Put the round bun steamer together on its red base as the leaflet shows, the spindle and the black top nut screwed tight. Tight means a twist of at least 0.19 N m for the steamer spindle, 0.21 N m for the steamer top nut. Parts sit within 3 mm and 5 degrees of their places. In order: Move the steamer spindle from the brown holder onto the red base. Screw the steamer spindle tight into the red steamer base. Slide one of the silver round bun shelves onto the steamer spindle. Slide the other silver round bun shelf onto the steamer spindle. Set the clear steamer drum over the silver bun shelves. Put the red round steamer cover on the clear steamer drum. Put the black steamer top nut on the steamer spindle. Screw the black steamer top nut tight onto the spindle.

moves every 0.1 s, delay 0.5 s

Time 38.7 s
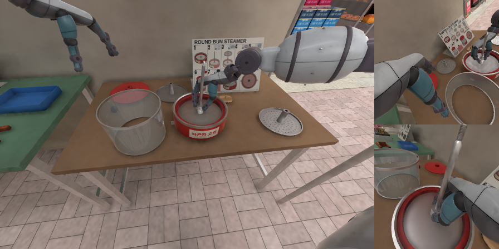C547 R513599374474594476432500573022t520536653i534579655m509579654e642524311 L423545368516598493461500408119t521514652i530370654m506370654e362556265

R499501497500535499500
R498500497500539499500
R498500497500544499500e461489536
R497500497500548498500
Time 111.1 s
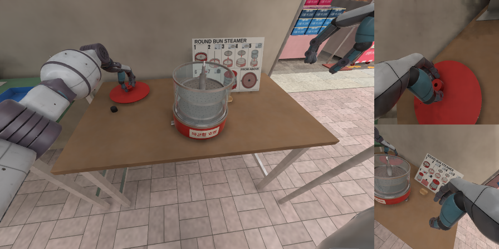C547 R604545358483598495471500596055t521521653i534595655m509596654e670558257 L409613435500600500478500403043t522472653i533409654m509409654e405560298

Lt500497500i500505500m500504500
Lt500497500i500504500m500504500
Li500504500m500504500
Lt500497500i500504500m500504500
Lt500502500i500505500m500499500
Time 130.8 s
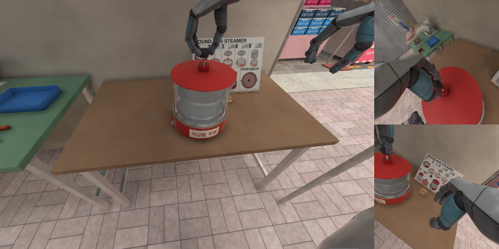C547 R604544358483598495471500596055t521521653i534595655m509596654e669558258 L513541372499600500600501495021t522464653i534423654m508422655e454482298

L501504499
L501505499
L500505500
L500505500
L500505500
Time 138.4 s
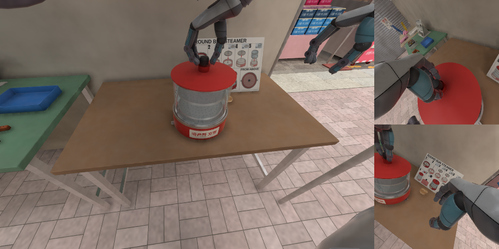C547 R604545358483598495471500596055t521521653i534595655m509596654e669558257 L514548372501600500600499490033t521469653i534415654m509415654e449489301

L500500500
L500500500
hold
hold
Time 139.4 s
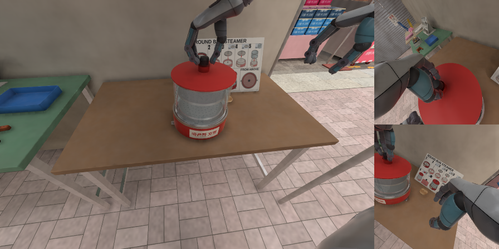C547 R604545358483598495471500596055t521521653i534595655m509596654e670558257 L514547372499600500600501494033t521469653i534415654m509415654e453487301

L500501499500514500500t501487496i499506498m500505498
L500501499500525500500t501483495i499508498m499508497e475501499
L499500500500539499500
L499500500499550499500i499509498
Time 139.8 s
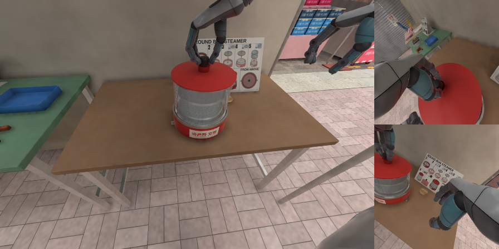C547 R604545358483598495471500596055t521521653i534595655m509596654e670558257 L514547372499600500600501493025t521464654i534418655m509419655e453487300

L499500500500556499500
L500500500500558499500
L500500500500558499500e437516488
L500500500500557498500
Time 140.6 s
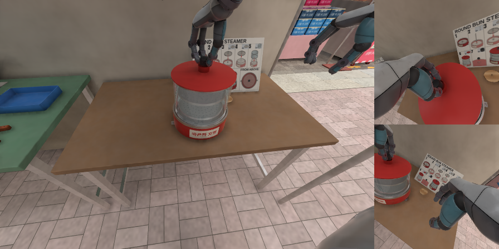C547 R604545358483598495471500596055t521521653i534595655m509596654e670559257 L514548372498600500553500415022t522462653i534419655m508420654e426488297

L501500500499543498500e486527501
L501500500499543499500
L501500500499543499500
L502500500499543499500e514537516
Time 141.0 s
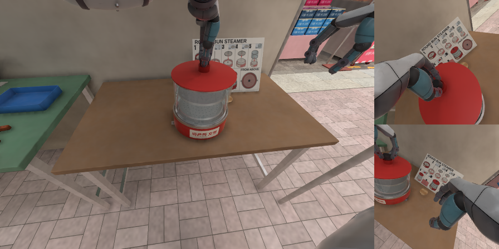C547 R604545358483598495471500596055t521521653i534595655m509596654e670559257 L514547371498600500479500402022t521462653i534420655m508420654e406498293

L502500500498544499500
L502500499498546500500e532525519
L503500499499543500500
L503500499499537501500
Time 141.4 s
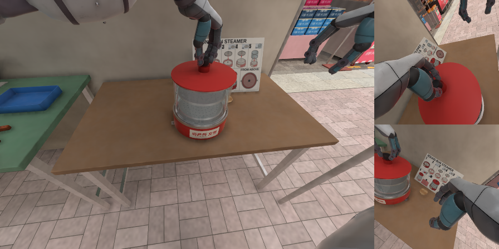C547 R604545358483598495471500596055t521521653i534595655m509596654e670558257 L513547371499600501432500427022t521462653i534420654m508420654e399510294

L503500498499524501500
L503500498499511501500
hold
hold
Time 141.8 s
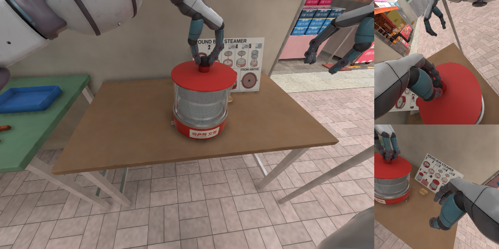C547 R604545358484599495471500596055t521521653i534595655m509596654e670558257 L513547372501600501401501487022t521463653i534420654m508420654e406524300

hold
L501500500500500500500
hold
hold
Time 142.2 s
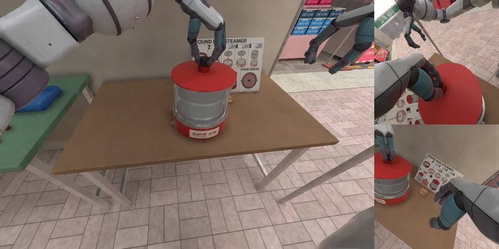C547 R604545358483598495471500596055t521521653i534595655m509596654e670558257 L513547372501600501403501523022t522464653i534421654m508421654e416527304

L501500499
L500500500500500500500
hold
Lt500483495
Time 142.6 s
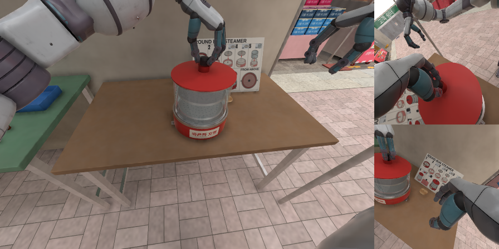C547 R604545358483598495471500596055t521521653i534595655m509596654e670558257 L513547372501600502403501523022t522463653i534421654m508421654e416527304

L501500500
Lt500486496i499506498m501505498
L502500499499500501500t500494498i499502499m500502499
L502500498498499501500t500501500i499500500m499500500
L503500498499497501500i500499500m499500500
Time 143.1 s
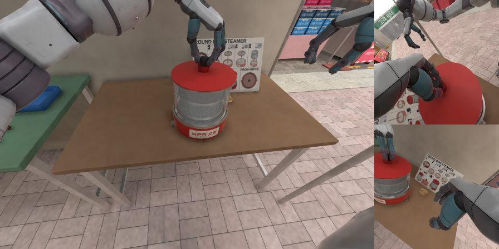C547 R604545358483598495471500596055t521521653i534595655m509596654e670558257 L513547372502600502403501523022t522463653i534420654m508421654e416528304

L502500498499495501500m500499500
L501500499500488500500t501499500i501498500m500498500
L500500499500478500500t501500500i500497500m500497500e478494491
L500500499500466500500t502501499i500497500m500497500e467480484
L500500498500459500500
L499500498501455499500e467467479
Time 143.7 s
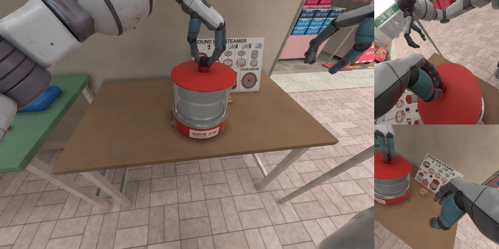C547 R604545358483598495471500596055t521521653i534595655m509596654e670558257 L513547372500600500402500521025t521466653i533420654m508421654e416527304

L500500499501456499500
L499499500501458499500
L500500500501459499500t499501500m501499500e495458485
L500500500502458500500i500499500
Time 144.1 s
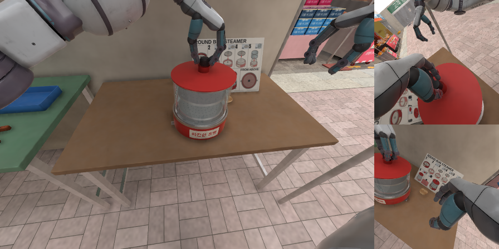C547 R604545358483598495471500596055t521521653i534595655m509596654e670559257 L514548372499600500400499493030t521468654i534417654m508418654e409524301

L500500500502457500500e510478498
L500500500501455500500e516501509
L500501501500452500500
L501501501500448501500m500499500
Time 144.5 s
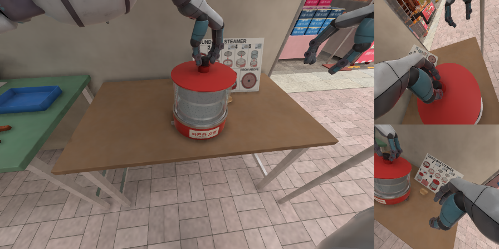C547 R604545358483598495471500596055t521521653i534595655m509596654e670559257 L514548372499600499422499438031t522468653i534416654m508417654e400510294

L502498500501444502500
L502499499501441502500e560475512
L501499500501440502500
L500500501500440503500e564490512
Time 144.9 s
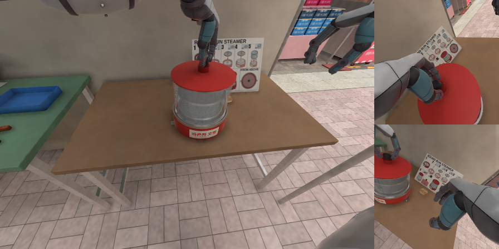C547 R604545358483598495471500596055t521521653i534595655m509596654e670559258 L514547372501600500470500405033t522469653i534415654m509416654e403501293

L500501501500440503500
L500500501500443503500e562495507
L500500500499452502500e555484498
L500497500500465502500e544477492
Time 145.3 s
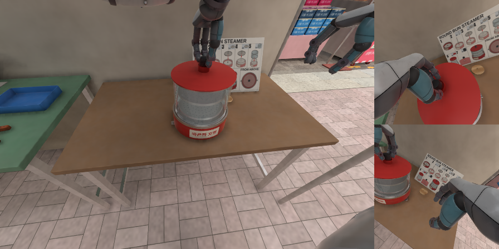C547 R604545358483599495471500596055t521521653i534595655m509596654e670558258 L514547371502600499544498410033t522469653i534415654m509415654e420493297

L499498500500481502500
L499499500500494501500
hold
hold
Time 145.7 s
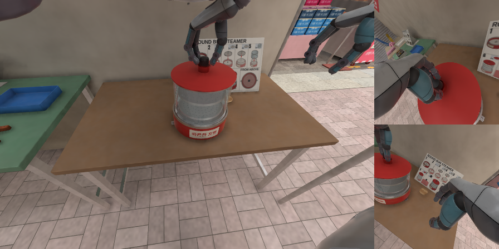C547 R604545358484599495471500596055t521521653i534595655m509596654e670558257 L514548372501600500596499471034t522469653i534415654m509415654e444492302

hold
hold
Lt500499500i500502500m500502500
Lt500497500i500504500m500504500
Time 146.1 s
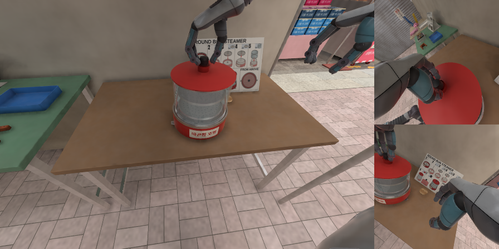C547 R604545358483598495471500596055t521521653i534595655m509596654e669558258 L514547372500600500600500503034t522469653i534415654m509415654e455486300

L500500500500501500500i500504500
L500500500500502500500t500497500i500504500m500504500
L500500500500503500500t500498500i500499500m500504500
L500500500500506500500t500498501m500504501e494502501
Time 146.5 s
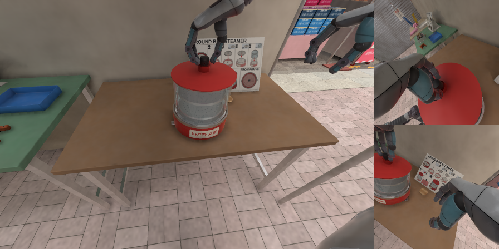C547 R604545358483598495471500596055t521521653i534595655m509596654e670558257 L514547372500600500600500503034t522469653i534415654m509415654e455486300

L500500500500514500500t500501500i500501500m500499500
L500501500500525500500t500496499i499505499m500502499
L500501500500540500500t500493498i499506499m500503498e458505499
L500500499500552499500t500494499
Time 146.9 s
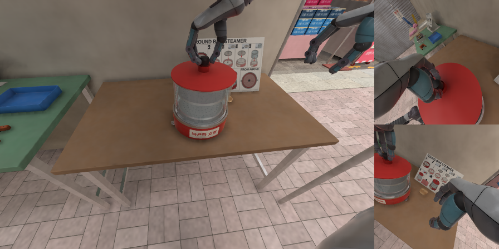C547 R604545358483598495471500596055t521521653i534595655m509596654e670558257 L514547372500600500600500501027t522466653i534418655m509419654e455486300

L499500500500558499500t500494499i499505499
L500500499500559499500t500493498m500505498
L500500499500559499500t501490497i499506498e436513487
L500500499500559498500t501489497i499507498m500506498
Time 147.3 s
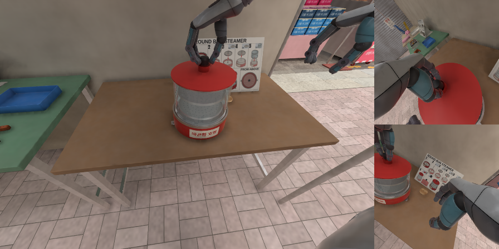C547 R604545358483598495471500596055t521521653i534595655m509596654e670558257 L514547372499600500598500482026t522466653i534418655m509420654e450485299

L500500499500556498500t501488497e445526489
L500500500499552498500
L500500500499548498500
L500500500499545498500m500507497e474536499
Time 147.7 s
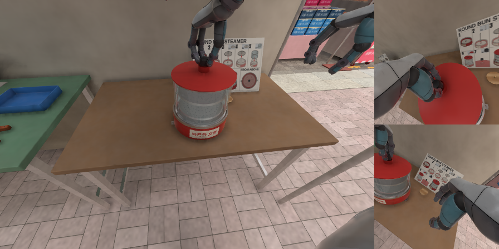C547 R604545358483598495471500596055t521521653i534595655m509596654e670559257 L514548372498600500558500419023t522464653i533420654m509420654e428489298

L500500500499543498500e484527500
L501500500499542499500
L501500500499542499500e501532509
L501500500499542499500
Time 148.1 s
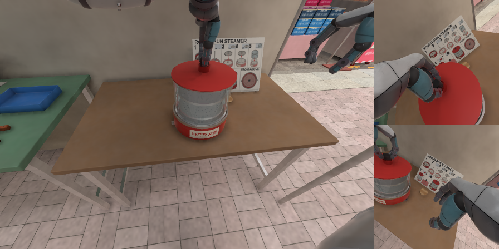C547 R604545358483598495471500596055t521521653i534595655m509596654e670558257 L514548371498600500484500401022t522463652i533420654m509420654e407497293

L501500499499543499500
L501500499499545500500
L501500500499544500500e535520519
L502500499499539500500
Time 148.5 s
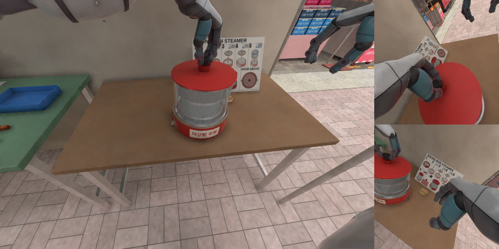C547 R604544358483598495471500596055t521521653i534595655m509596654e670558257 L513547371499600501430500429022t522463652i533420654m509421654e399509293

L501499499499529501500
L501499499499515501500
hold
Lt500487496m500505498
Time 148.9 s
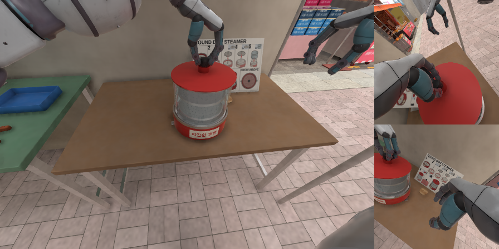C547 R604546358484599495471500596055t521521653i534595655m509596654e670559257 L513548372500600501402501482022t522464652i533420654m509421654e405524299

hold
Lt500489498i500505499m500504499
Lt500496499i500502499m500501499
L501499498500499501500t501500500i500499500m500499500
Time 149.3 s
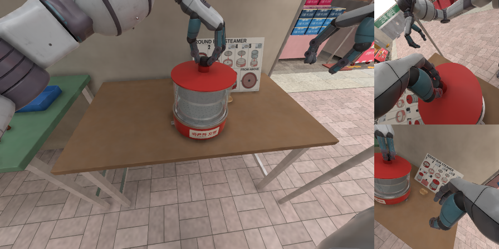C547 R604545358483598495471500596055t521521653i534595655m509596654e670558257 L513548372502600501403501523022t522464653i533421654m509422653e416527304

L501500499500497501500t500501500
L500500499500495501500i500498500m500499500
L500500499500487501500t501500500m500499500e486495494
L500500499500477501500t501501500i500497500m500498500e477489490
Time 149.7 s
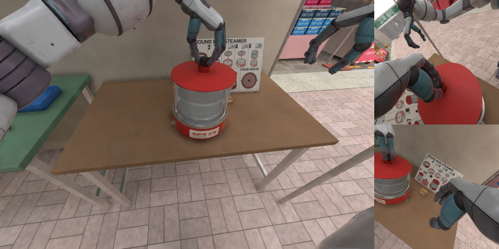C547 R604545358483598495471500596055t521521653i534595655m509596654e670558257 L513548372501600500403501523023t522465653i534421654m509422654e416527304

L499500499500466500500e466479483
L499500499500458500500
L499500499501455499500t501499499e467467478
L500500499501456499500t500499500m500498500
